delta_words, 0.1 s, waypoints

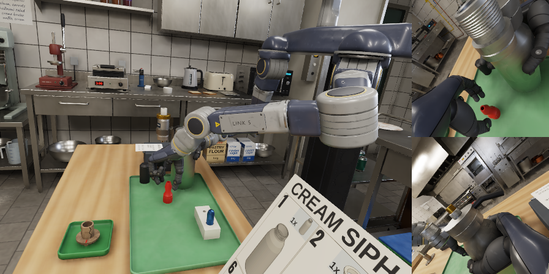R -41 309 758, 1 18 -98, -100 -2 -1, 61, tips 15 11 124, 20 92 126, 5 83 125, -13 89 121, -28 97 106. L -79 360 670, 0 100 0, 83 0 -56, 42, tips 15 -19 124, 24 -75 125, 7 -75 125, -10 -40 66, -22 -39 60. Base. Camera 1266, 3 30 95, 100 -9 0

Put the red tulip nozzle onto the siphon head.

R right 1 down 3 near 1 tipright 1 close 14t499523498i499491501m500499500r500500500l501492503 L down 32 tipaway 0 close 1t500500500i500500499m500500500r500499500l500500500 B500500500
